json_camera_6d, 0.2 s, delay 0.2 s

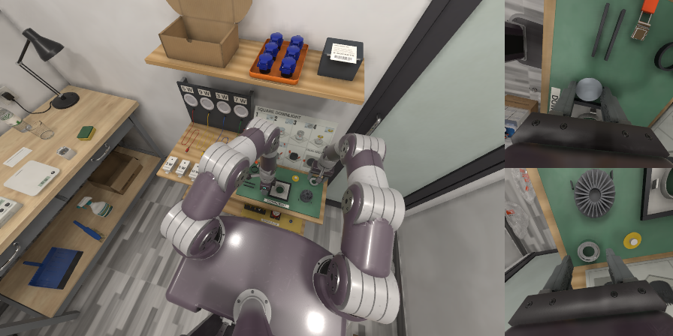R 332 54 950, 1 51 86, -95 -26 16, 62. L 69 109 971, 1 51 86, 21 -84 50, 47. Base. Camera 1763, 0 -51 -86
{"right": {"position": [0.332, 0.054, 0.950], "rotation": [-0.302, 0.823, -0.482, -0.953, -0.256, 0.160], "gripper": 0.062}, "left": {"position": [0.069, 0.109, 0.971], "rotation": [-0.977, -0.180, 0.114, 0.213, -0.839, 0.501], "gripper": 0.047}, "base": [0.000, 0.000, 0.000]}

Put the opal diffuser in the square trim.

{"right": {"position": [0.332, 0.053, 0.950], "rotation": [-0.302, 0.823, -0.481, -0.953, -0.256, 0.160], "gripper": 0.062}, "left": {"position": [0.071, 0.090, 0.941], "rotation": [-0.977, -0.180, 0.114, 0.213, -0.838, 0.502], "gripper": 0.041}, "base": [0.000, 0.000, 0.000]}
